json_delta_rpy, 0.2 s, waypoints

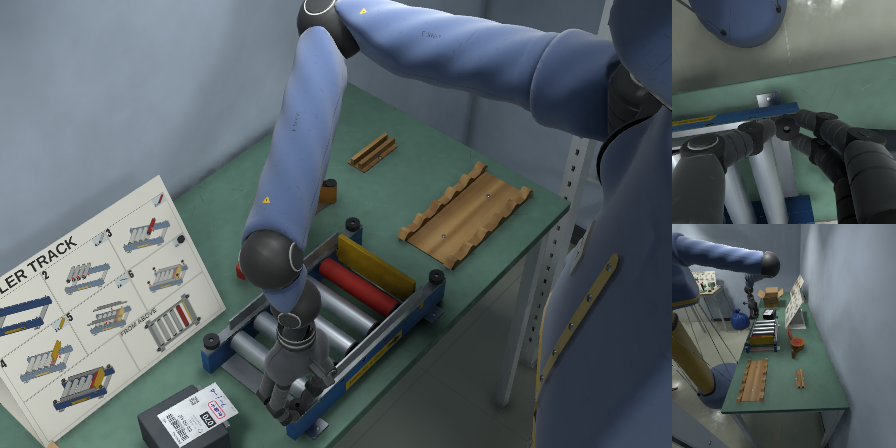R 534 -97 93, 0 0 -100, 67 74 0, 18, tips 0 -20 176, 15 21 178, -15 20 178. Base. Camera 296 779 1460, 14 -68 -72, -98 -20 1

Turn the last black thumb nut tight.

{"arm": {"position": {"x": -1.5, "y": 1.4, "z": 0.9}, "rotation": {"roll": 0.1, "pitch": -0.2, "yaw": -23.0}, "grip": 0.02, "thumb": {"thumb_x": 0.0, "thumb_y": 11.7, "thumb_z": -4.4}, "index": {"index_x": 0.0, "index_y": -9.3, "index_z": -3.0}, "middle": {"middle_x": 0.0, "middle_y": -8.5, "middle_z": -2.7}}}
